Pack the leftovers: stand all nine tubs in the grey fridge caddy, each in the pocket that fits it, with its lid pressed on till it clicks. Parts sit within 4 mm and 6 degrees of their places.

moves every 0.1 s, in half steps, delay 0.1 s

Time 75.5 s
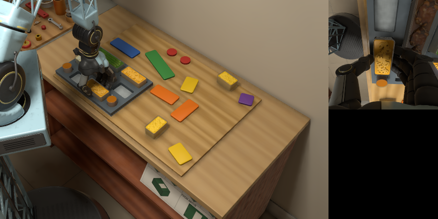C549 R434795537500600500568501573049t500462676i530535678m500535678r470535679e429611527

R500498500t500499500i500501500m500501500r500501500
R500496500
R500488500t500499500i500501500m500501500r500501500
R501476498t500499500i500502500m500502500r500502500
R506454496500504500500t500496500i500504500m500504500r500504500
R515438488500508500500m500504500
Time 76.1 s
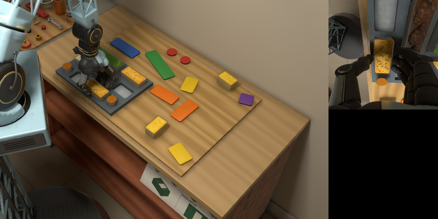C549 R434792537500600500568501573052t500461676i530536678m500536678r470537678e427606524

R529440478500518500500
R545456463500528500500
R567476449500542500500i500501500
R587490435500556500500
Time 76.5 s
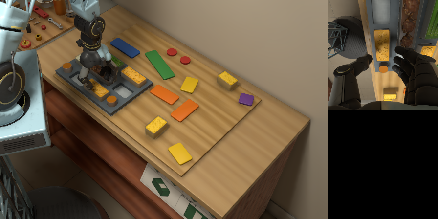C549 R441781532500600500579500562058t500458676i530539678m500539678r470539678e429598513

R601498423500572500500
R608500417500582500500
R608500415498588499500
R608500415498590499500
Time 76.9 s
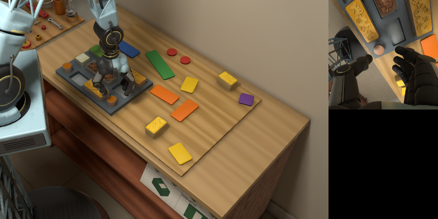C549 R461780517500600500599500515059t500458676i530540678m500540678r470540678e444598502

R608500417500588500500e549508462
R608500417501582498500e546510465
R603502420501572498500e545514469
R596506426498560499500e545520474
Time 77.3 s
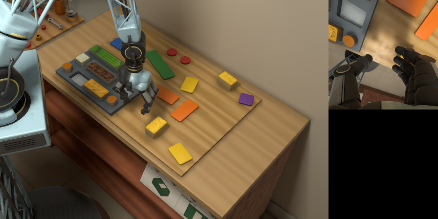C549 R480780502499600500593501463059t500458676i530540678m500540678r470540678e452599496

R573520443498542499500e547528481
R549530464498524499500e544530488
R521526482499510497500e529522495
hold
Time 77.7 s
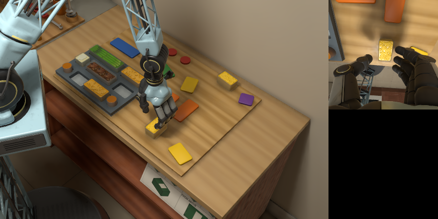C549 R496785490499600500575500434059t500458676i530540678m500540678r470540678e463605491

hold
hold
hold
R501518503t500499500i500502500m500502500r500502500
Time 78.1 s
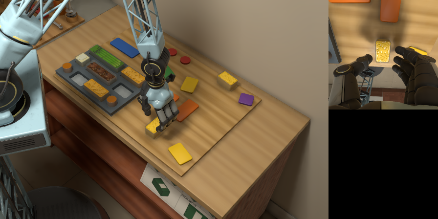C549 R497785489500600499575499434059t500458676i530540678m500540678r470540678e463605491

R501534504t500495500i500505500m500505500r500505500
R501544503m500505500r500505500
R500540500
R498532499
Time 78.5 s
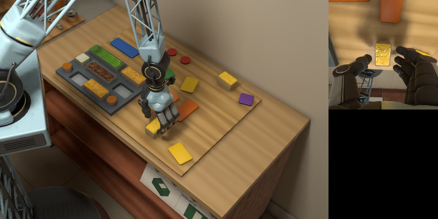C549 R497792490500600499575499434066t500454676i530544678m500544678r470544678e469611491

R500524500
R499512502
R500504500
hold
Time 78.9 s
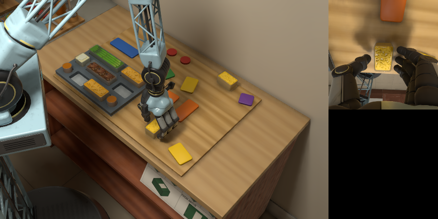C549 R496796490500600499575499434068t500453676i530544678m500544678r470544678e472614491

hold
hold
hold
Rt500504500i500497501m500496500r500496500
Rt500507500i500493501m500493500r500493500
